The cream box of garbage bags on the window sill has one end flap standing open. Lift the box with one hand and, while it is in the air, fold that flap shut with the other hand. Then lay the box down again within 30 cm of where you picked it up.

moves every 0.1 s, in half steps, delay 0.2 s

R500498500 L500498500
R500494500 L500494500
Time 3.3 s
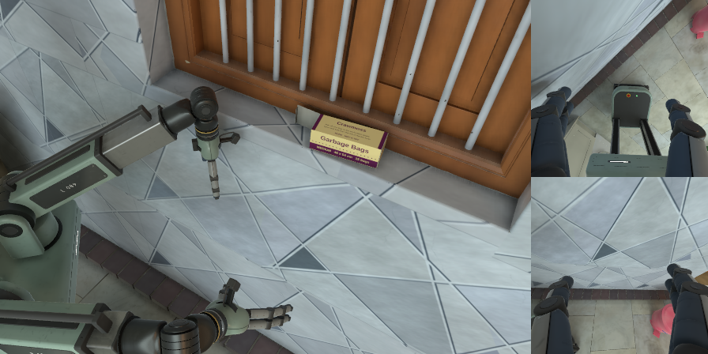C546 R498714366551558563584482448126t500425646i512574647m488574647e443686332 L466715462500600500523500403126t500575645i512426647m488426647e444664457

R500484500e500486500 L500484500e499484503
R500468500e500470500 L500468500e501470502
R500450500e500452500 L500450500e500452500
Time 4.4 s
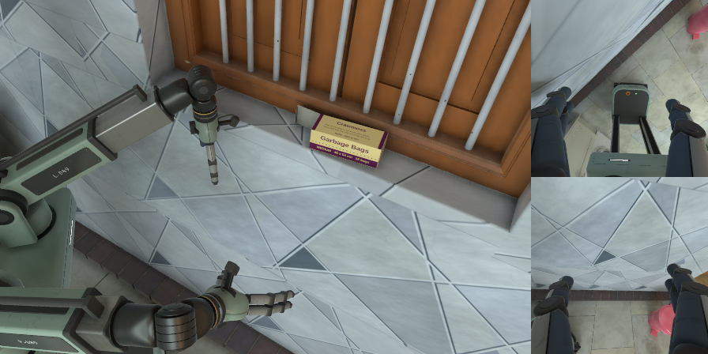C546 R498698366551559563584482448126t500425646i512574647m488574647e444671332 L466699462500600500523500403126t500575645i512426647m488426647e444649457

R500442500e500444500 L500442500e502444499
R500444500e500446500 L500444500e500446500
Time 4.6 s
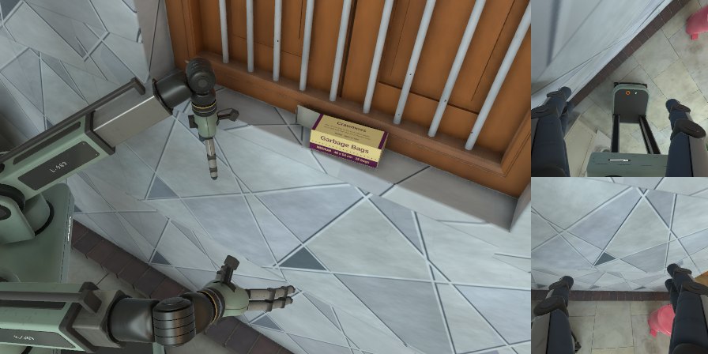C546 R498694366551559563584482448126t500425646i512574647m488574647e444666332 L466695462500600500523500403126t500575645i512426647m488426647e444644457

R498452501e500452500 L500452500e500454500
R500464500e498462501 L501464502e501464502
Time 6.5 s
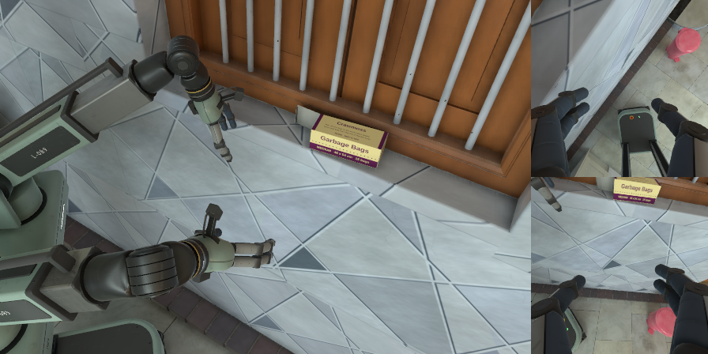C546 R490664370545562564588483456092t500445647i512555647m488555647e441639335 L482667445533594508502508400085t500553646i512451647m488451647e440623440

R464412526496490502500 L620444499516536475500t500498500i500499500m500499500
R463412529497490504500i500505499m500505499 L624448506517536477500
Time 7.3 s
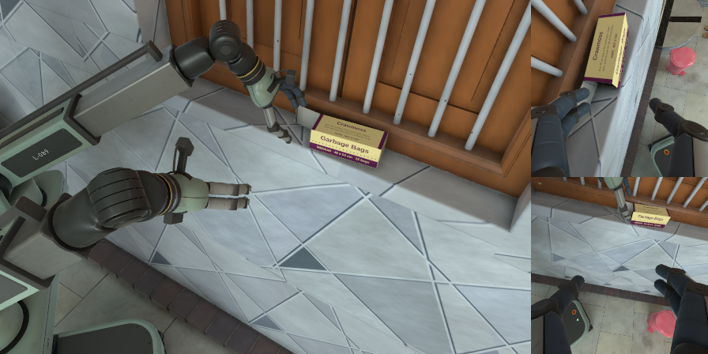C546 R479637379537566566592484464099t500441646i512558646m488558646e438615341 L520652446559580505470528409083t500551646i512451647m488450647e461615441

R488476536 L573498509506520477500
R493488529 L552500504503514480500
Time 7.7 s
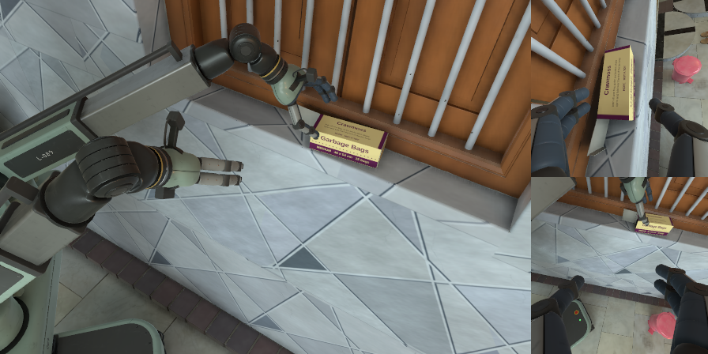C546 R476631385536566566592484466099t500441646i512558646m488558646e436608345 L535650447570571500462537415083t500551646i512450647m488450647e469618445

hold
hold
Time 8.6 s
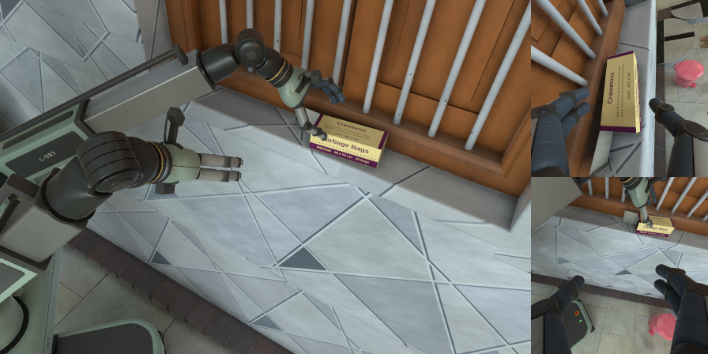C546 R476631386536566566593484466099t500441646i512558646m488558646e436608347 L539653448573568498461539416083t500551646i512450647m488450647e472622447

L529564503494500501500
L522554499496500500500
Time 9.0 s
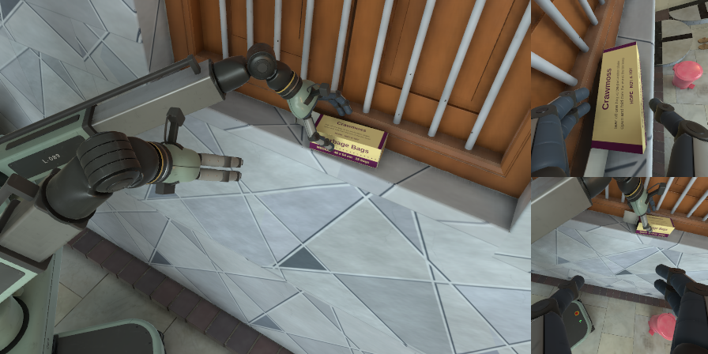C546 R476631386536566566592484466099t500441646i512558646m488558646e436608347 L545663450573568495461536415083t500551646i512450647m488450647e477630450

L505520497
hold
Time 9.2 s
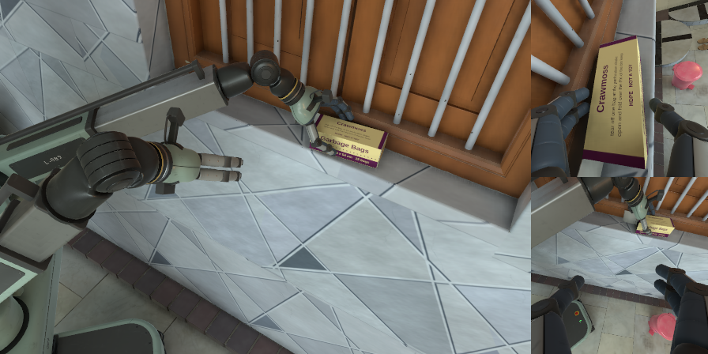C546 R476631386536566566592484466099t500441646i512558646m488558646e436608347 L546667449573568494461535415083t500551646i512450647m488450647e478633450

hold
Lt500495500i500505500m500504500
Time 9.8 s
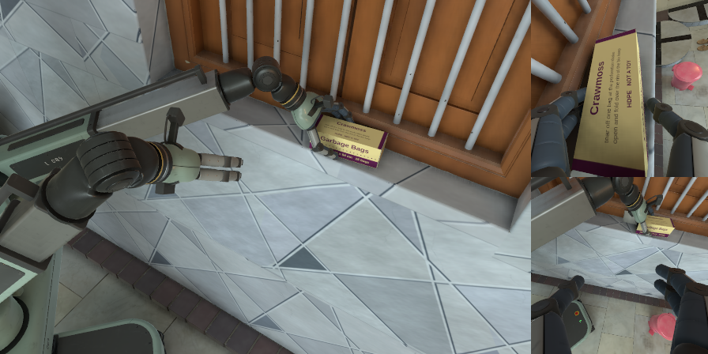C546 R476631386536566566593484466099t500441646i512558646m488558646e436608347 L547669449573568494461534415076t500547646i512453647m488453647e479636450

Lt500498500m500505500
Lt500503500m500505500
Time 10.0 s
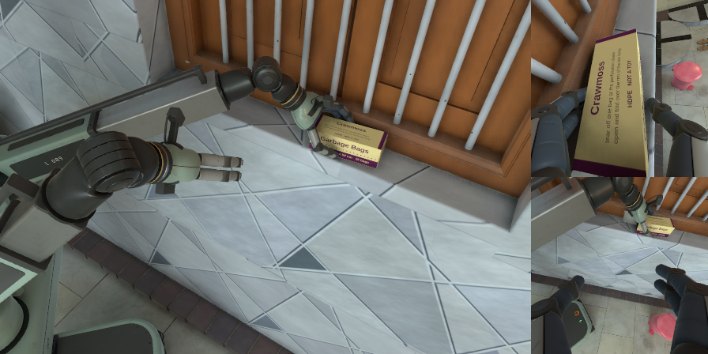C546 R476631386536566566593484466099t500441646i512558646m488558646e436608347 L547669449573568494461534415074t500546646i512453647m488456647e479636450

Lm500505500
Lt500501500i500501500m500501500
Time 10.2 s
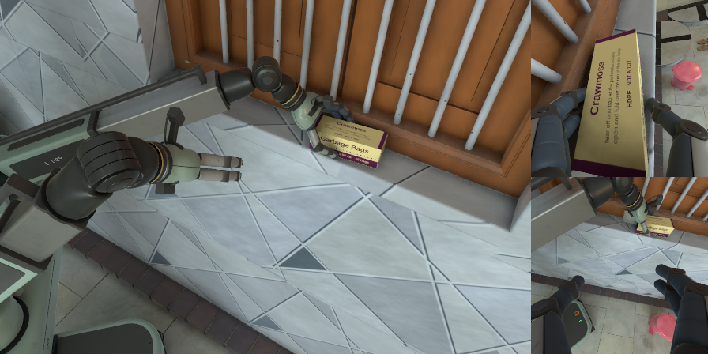C546 R476631386536566566593484466099t500441646i512558646m488558646e436608347 L547669449573568494461534415073t500545646i512452647m488459647e479636450

Lt500495499i500504500m500503499
Lt500489499i500508500m500506499
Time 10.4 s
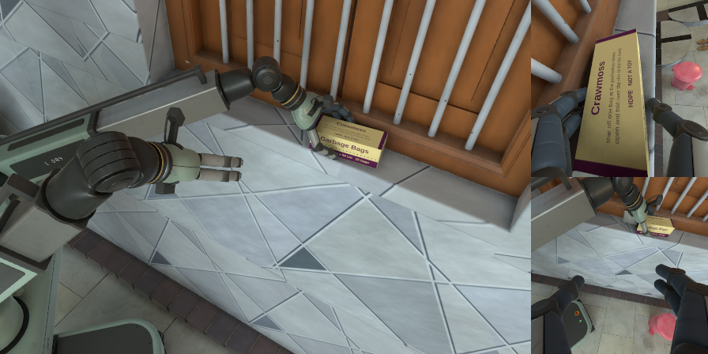C546 R476631386536566566593484466099t500441646i512558646m488558646e436608347 L547669449573568494461534415074t500548646i512452647m488461647e479636450

Lt500485498i500511499m500510498
hold
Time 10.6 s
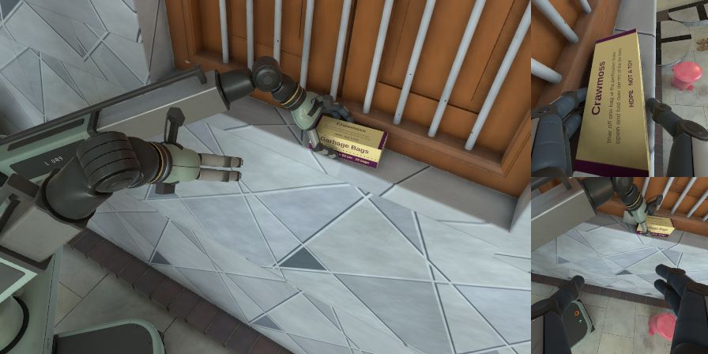C546 R476631386536566566593484466099t500441646i512558646m488558646e436608347 L547669449573568494461534415070t500545646i512454647m488461646e479636450

Lt500484498i500512499m500513499
Li500512499m500513499
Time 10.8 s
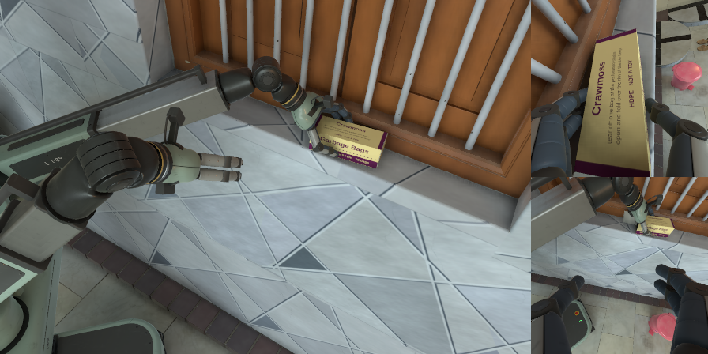C546 R476631386536566566593484466099t500441646i512558646m488558646e436608347 L547669449573568494461534415066t500543645i512457646m488463646e479636450

Lt500484498m500513499
Li500512499
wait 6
L496488500498498501500
R498498501 L490478498496494502500
L486468494493486504500
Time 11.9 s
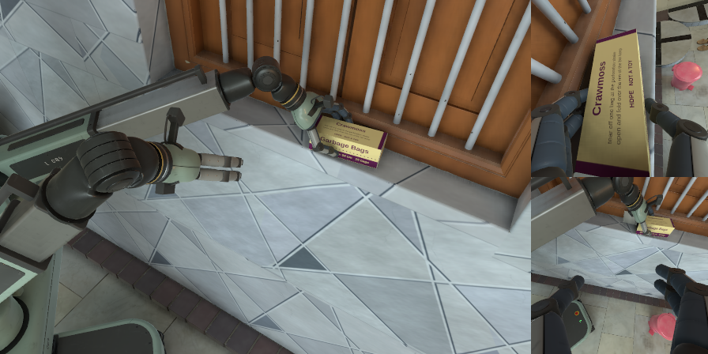C546 R476631386536566566593484466099t500441646i512558646m488558646e436608347 L547669449573568494461534415064t500542645i512458646m488464646e479636450

L482464487488476507500
L476462481482468509500
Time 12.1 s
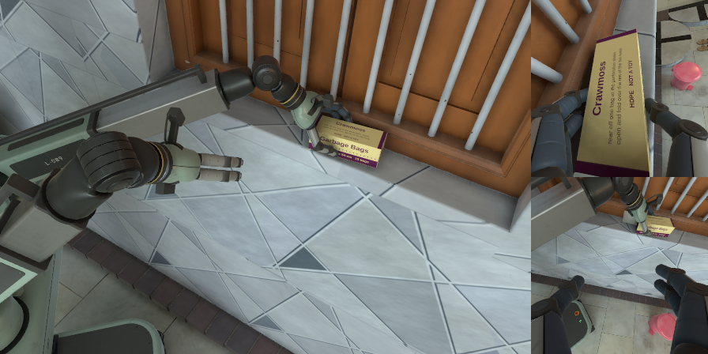C546 R476631386536566566593484466099t500441646i512558646m488558646e436608347 L547668449573569494461534414064t500542645i512458646m488464646e479635450

L473462476481462510500
L468460470479458511500
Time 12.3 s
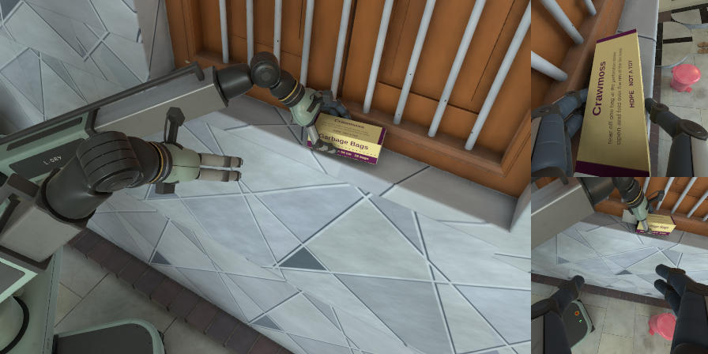C546 R476631386536566566593484466099t500441646i512558646m488558646e436608347 L545666448572569496465531411064t500542645i512458646m488464646e478632448

L463462465478456510500
L459462461476456510500
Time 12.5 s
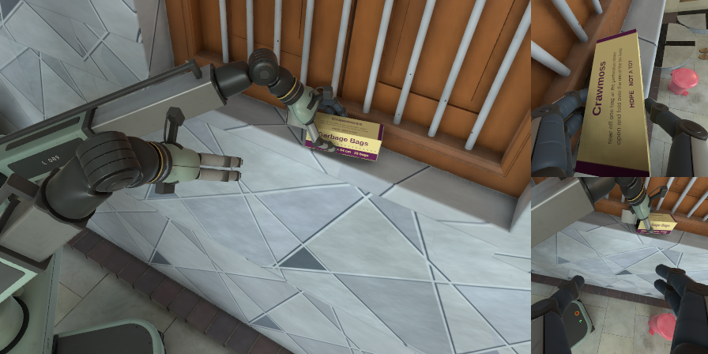C546 R476631386536566566593484466099t500441646i512558646m488558646e436608347 L543663447570571499473525407064t500542645i512458646m488464646e477629445

L457466462476456510500
L458468459477458512500
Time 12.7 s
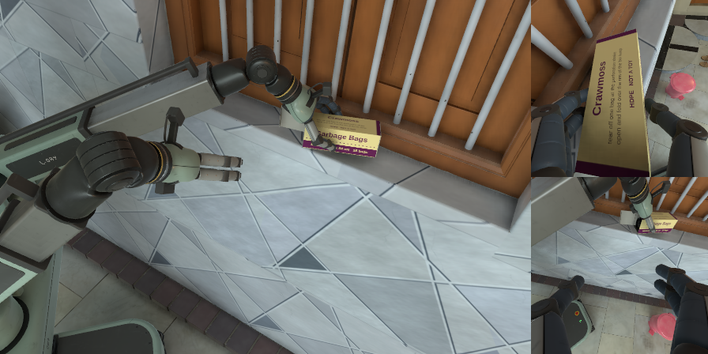C546 R476631386536566566593484466099t500441646i512558646m488558646e436608347 L541660444568573503483519403064t500542645i512458646m488464646e476625441

L455470458477458512500
L454474457477458512500
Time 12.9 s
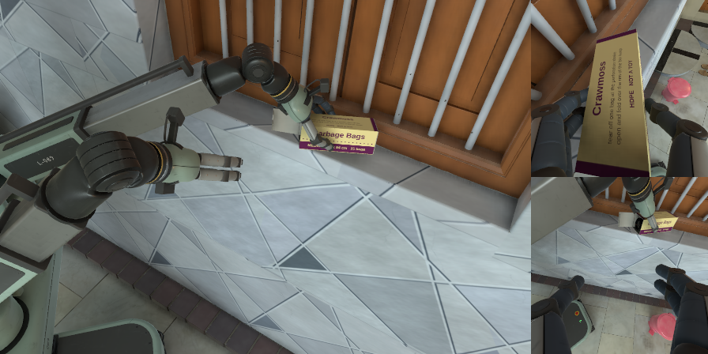C546 R476631386536566566593484466099t500441646i512558646m488558646e436608347 L537658441565575506495512401064t500542645i512458646m488464646e475622437

L452476457477456512500
L452476457477456512500
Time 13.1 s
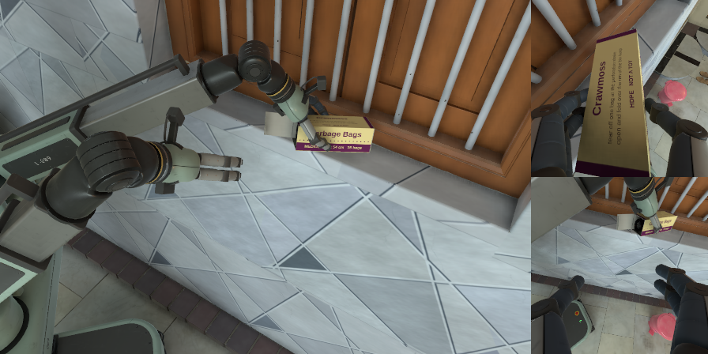C546 R476631386536566566593484466099t500441646i512558646m488558646e436608347 L534656438562578508506506400064t500542645i512458646m488464646e474619433

L453478459477456512500
R502502504 L451480460477456512500
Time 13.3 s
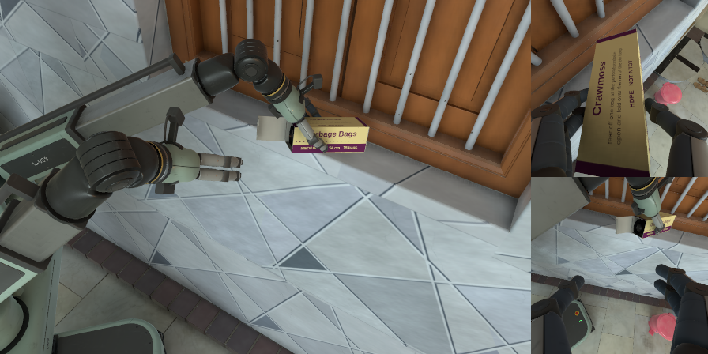C546 R476631386536566566593484466099t500441646i512558646m488558646e436608347 L530654435559580510517500401064t500542645i512458646m488464646e472616429

R506504506 L450482461477458512500
R511510512 L448484462477458512500
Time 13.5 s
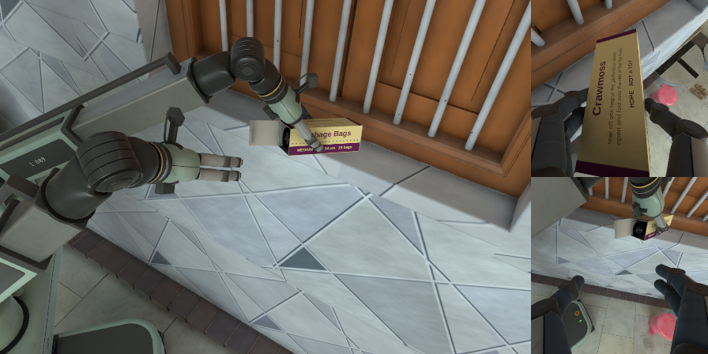C546 R476631386536566566593484466099t500441646i512558646m488558646e436608347 L527652431555583512529495404064t500542645i512458646m488464646e471614425

R517514518500498500500 L448486462477458512500
R523520526 L447486465477456512500
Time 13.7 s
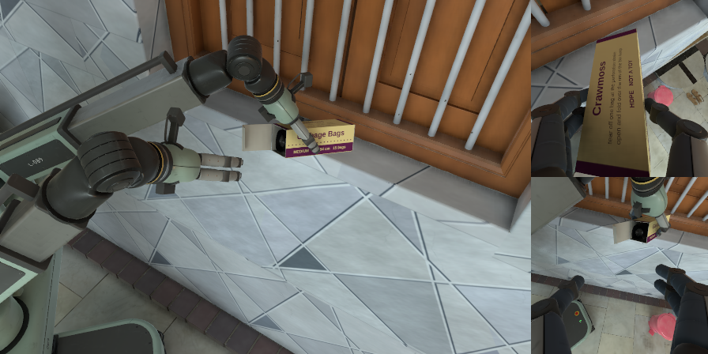C546 R476631386536566566593484466099t500441646i512558646m488558646e436609347 L523651428551585513540490409064t500542645i512458646m488464646e470611422

R529524532501496497500 L445488466476456510500
R532528535 L444490467476456510500
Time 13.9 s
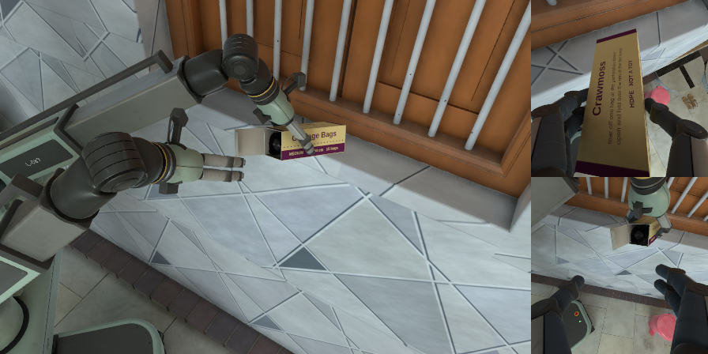C546 R477633388536566566593484466099t500441646i512558646m488558646e437609348 L519650425546588513550486415064t500542645i512458646m488464646e469609420

R534530534501496497500 L445492468477458512500
R530526531 L446492472477460512500
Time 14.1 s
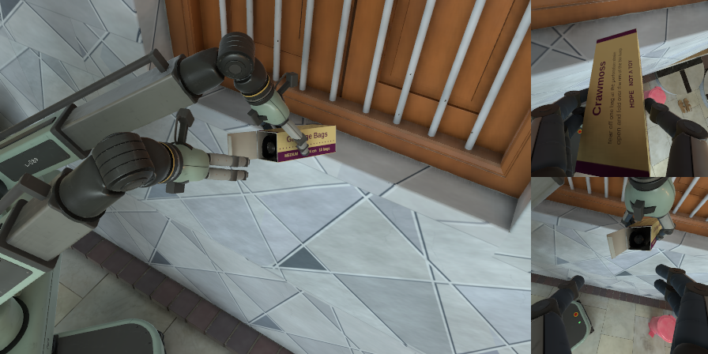C546 R479634390535566566593484467099t500441646i512558646m488558646e439611350 L514649422542590513560482422064t500542645i512458646m488464646e467607417

R529522528 L450494475479462511500
R520516521 L457496480482470509500
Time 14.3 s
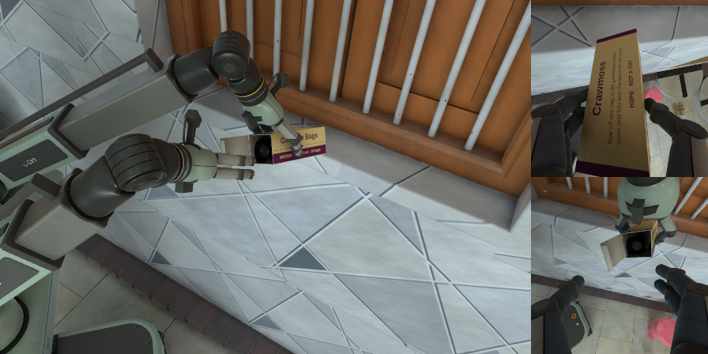C546 R482637393535565567593483468099t500441646i512558646m488558646e441613351 L510649420538592511570479431064t500542645i512458646m488464646e465606416

R515512515500498500500 L467496486488476507500
R507506510 L480498492
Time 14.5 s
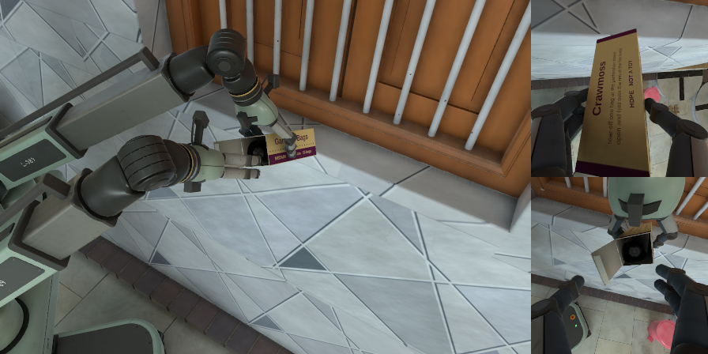C546 R484639395535565567593483468099t500441646i512558646m488558646e444615353 L506649418534593510577478440064t500542645i512458646m488464646e464605415

hold
hold
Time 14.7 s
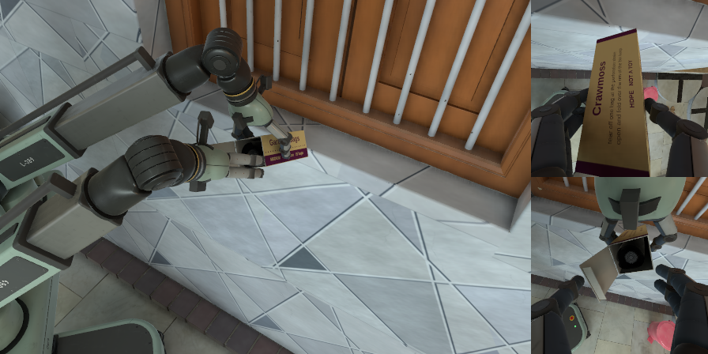C546 R486640396535565567593483469099t500441646i512558646m488558646e445616354 L503649416532594508582477447064t500542645i512458646m488464646e463604414

hold
R500498500
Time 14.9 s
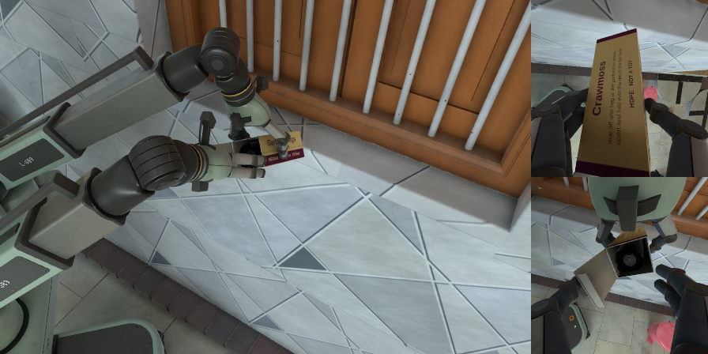C546 R486640397534565568594483469099t500441646i512558646m488558646e446616355 L502649416531595508583477450064t500542645i512458646m488464646e462604414

hold
hold
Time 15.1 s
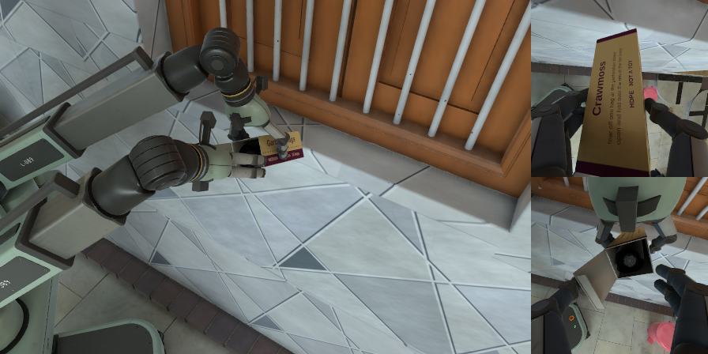C546 R486640397534565568594483469099t500441646i512558646m488558646e446616355 L502649416531595508583477450064t500542645i512458646m488464646e462604414

hold
hold
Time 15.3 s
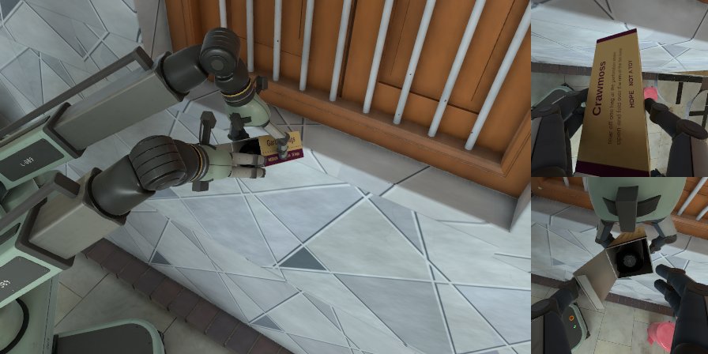C546 R486640397534565568594483469099t500441646i512558646m488558646e446616355 L502649416531595508583477450064t500542645i512458646m488464646e462604414

R498496501
hold
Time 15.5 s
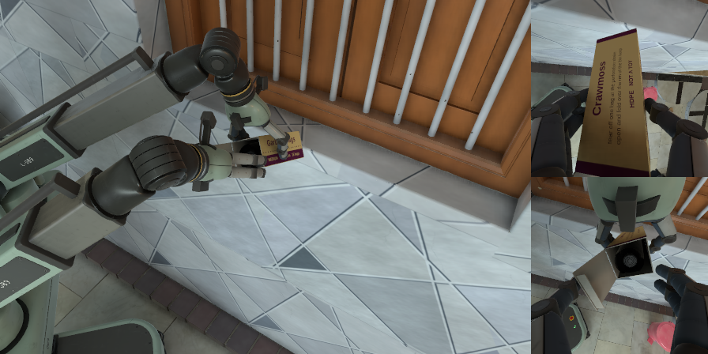C546 R486640397534565568594483469099t500441646i512558646m488558646e446616355 L502649416531595508583477450064t500542645i512458646m488464646e462604414

hold
hold
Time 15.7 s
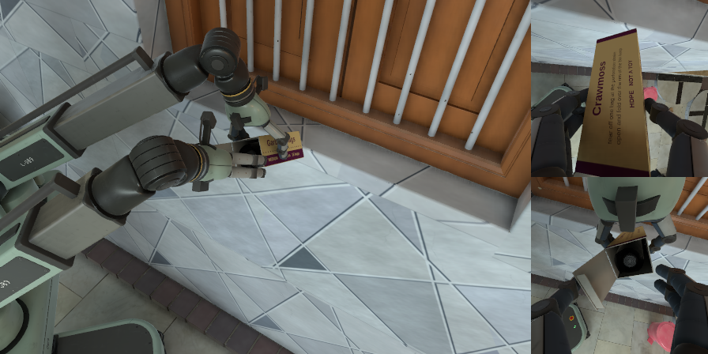C546 R486640397534565568594483469099t500441646i512558646m488558646e446616355 L502649416531595508583477450064t500542645i512458646m488464646e462604414

hold
R509492495
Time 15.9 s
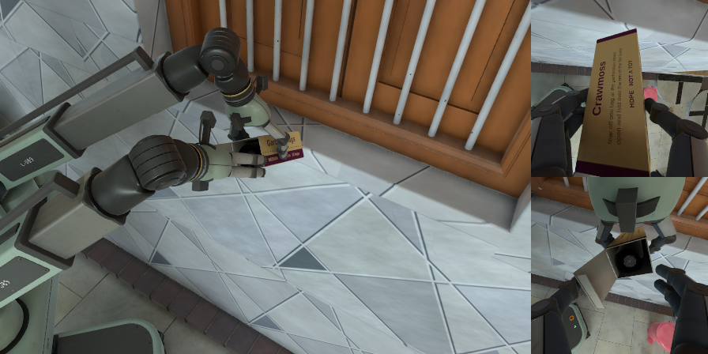C546 R486640397534565568594483469099t500441646i512558646m488558646e446616355 L502649416531595508583477450064t500542645i512458646m488464646e462604414

R520484487
R536472478
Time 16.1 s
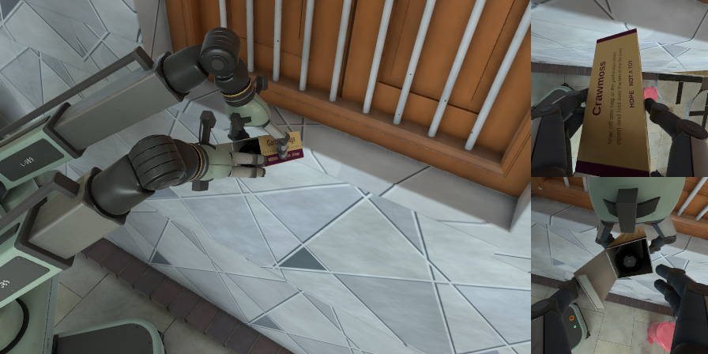C546 R486640397534565568594483469099t500441646i512558646m488558646e446616355 L502649416531595508583477450064t500542645i512458646m488464646e462604414

R552466474
R564464479
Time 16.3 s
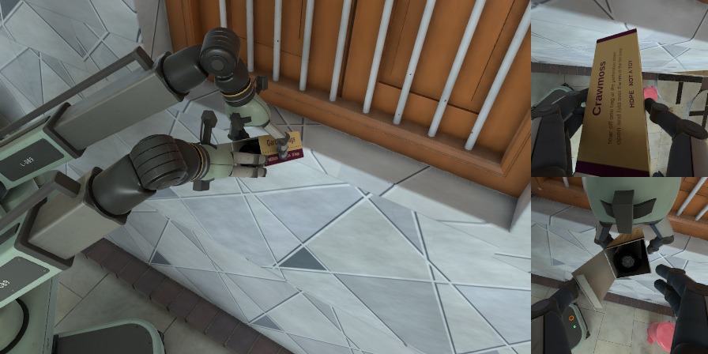C546 R487639396534565568594483469099t500441646i512558646m488558646e447615354 L502649416531595508583477450064t500542645i512458646m488464646e462604414

R572468486
R574478499
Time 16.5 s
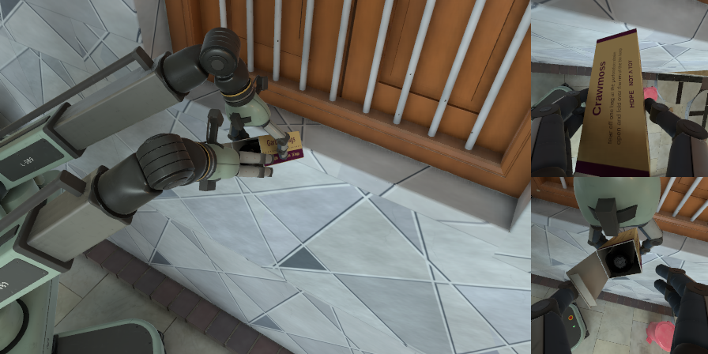C546 R491637394534565568594483469099t500441646i512558646m488558646e450613352 L502649416531595508583477450064t500542645i512458646m488464646e462604414

R571488510
R560498518
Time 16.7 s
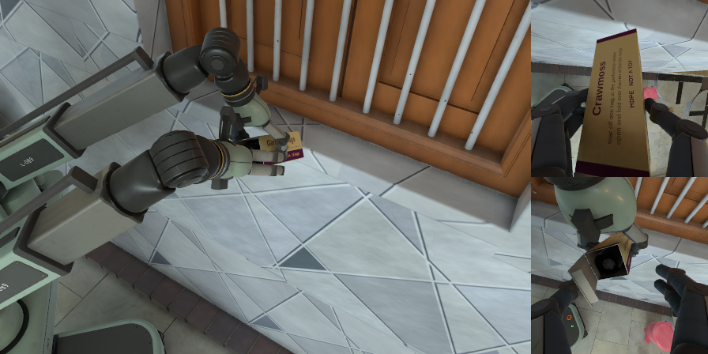C546 R496634393534565568594483469099t500441646i512558646m488558646e455610351 L502649416531595508583477450064t500542645i512458646m488464646e462604414

R545504521
R534506521
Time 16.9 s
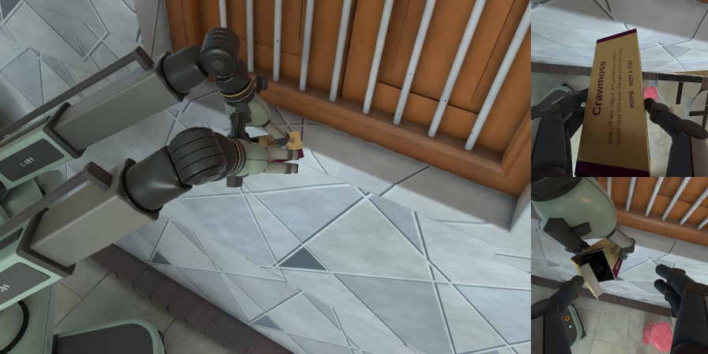C546 R502633393534565568594483469099t500441646i512558646m488558646e461608352 L502649416531595508583477450064t500542645i512458646m488464646e462604414

R523508517
R514504513
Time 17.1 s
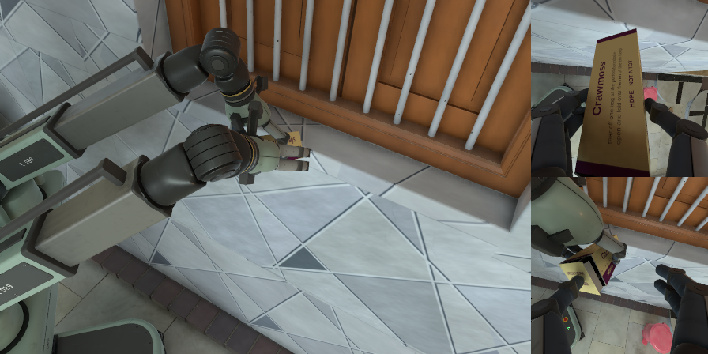C546 R506634395534565568594483469099t500441646i512558646m488558646e465608353 L502649416531595508583477450064t500542645i512458646m488464646e462604414

R506502506
R497496499
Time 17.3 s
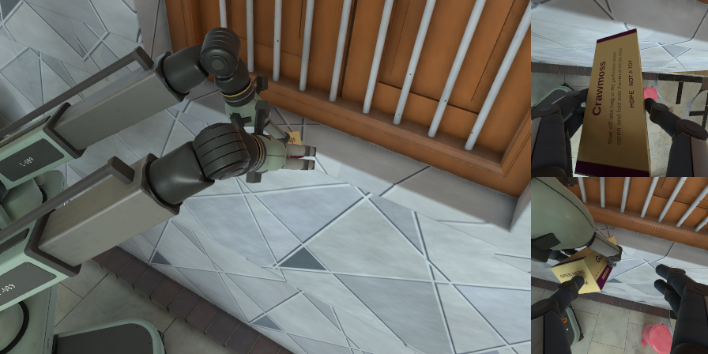C546 R508634396534565568594483469099t500441646i512558646m488558646e467608354 L502649416531595508583477450064t500542645i512458646m488464646e462604414

R491490491
R482480480
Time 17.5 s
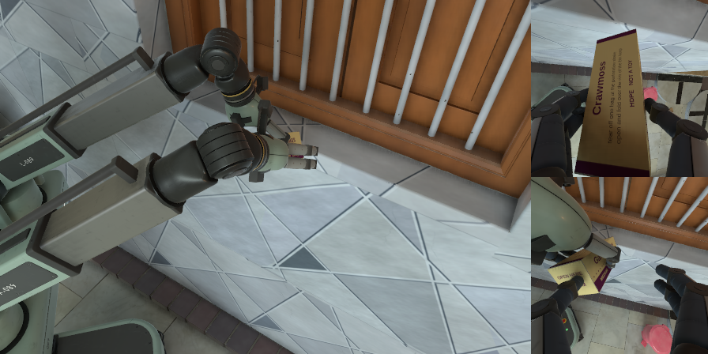C546 R509635396534565568594483469100t500440645i512558646m488558646e468609354 L502649416531595508584477450064t500542645i512458646m488464646e462604414

R476472472
R475472470
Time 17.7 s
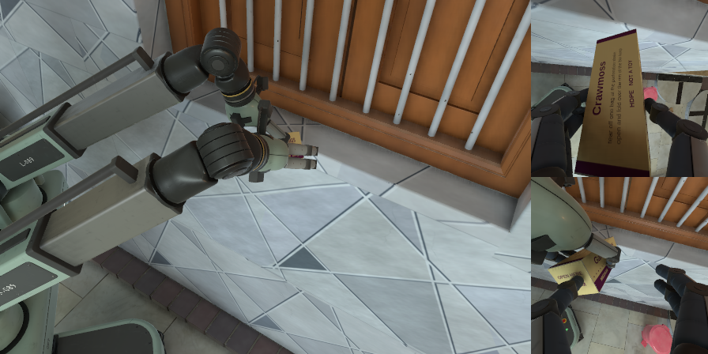C546 R509634396534565568594483469100t500440645i512558646m488558646e467608354 L502649416531595508583477450064t500542645i512458646m488464646e462604414

R481476476
R487484484
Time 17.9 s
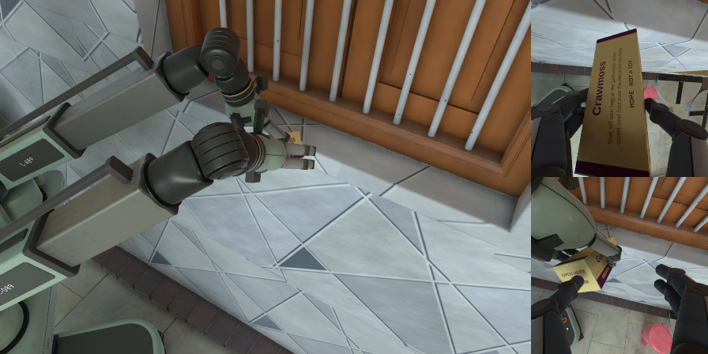C546 R507632394534565568594483469100t500441646i512558646m488558646e466607353 L502649416531595508583477450064t500542645i512458646m488464646e462604414

hold
hold
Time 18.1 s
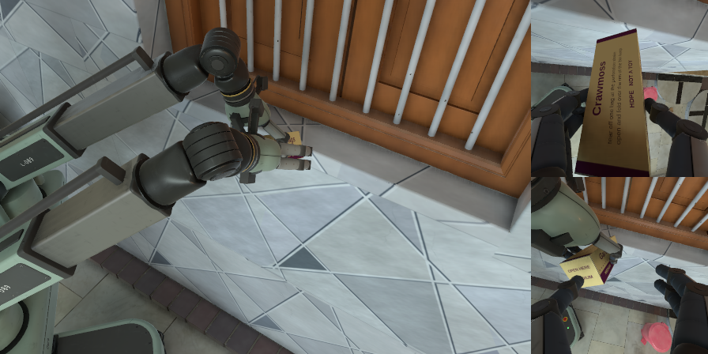C546 R506631392534565568594483469100t500441646i512558646m488558646e464606351 L502649416531595508583477450064t500542645i512458646m488464646e462604414

hold
hold
